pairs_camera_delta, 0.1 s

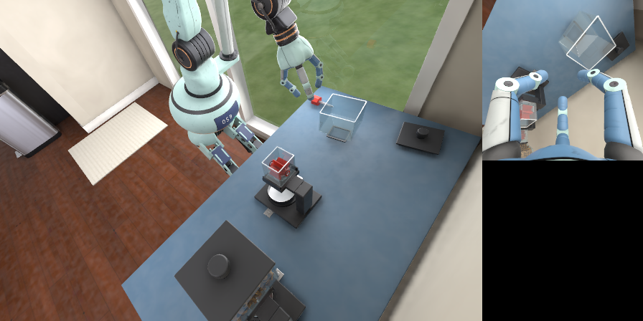R 191 -200 679, 48 69 54, 74 2 -68, 53, tips 0 -35 147, 30 18 147, -30 17 146. Base. Camera 686, -22 -59 -78

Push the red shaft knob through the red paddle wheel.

position x=+22 y=-27 z=+50 rotation rx=+3.2 ry=+2.3 rz=+3.2 grip=+1 thumb thumb_x=+0 thumb_y=+0 thumb_z=+0 index index_x=+0 index_y=+0 index_z=+0 middle middle_x=-1 middle_y=+0 middle_z=+0 | base forward=+0 left=+0 turn_left=+0.0
